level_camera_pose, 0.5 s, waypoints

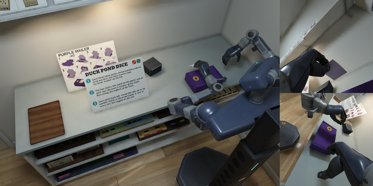R 664 1128 1218, 14 99 2, -97 15 -17, 79, tips 15 0 124, 21 94 125, 4 94 125, -13 95 122, -27 96 107. L 408 1107 1171, -38 42 82, 18 91 -39, 0, tips 15 -44 123, 21 -54 125, 4 -54 125, -12 -50 121, -28 -50 109. Base. Camera 1290, -1 77 64, 100 1 0
R666782554514599502403515483079t500500500i500500500m500500500r500500500l500500500 L602777543462542582518591461000t500500500i500500500m500500500r500500500l500500500 B500500500

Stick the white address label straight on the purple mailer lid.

R666782555514599502403515483080 L626778539469542585514591460000t502484493i498513494m501506497r500501500
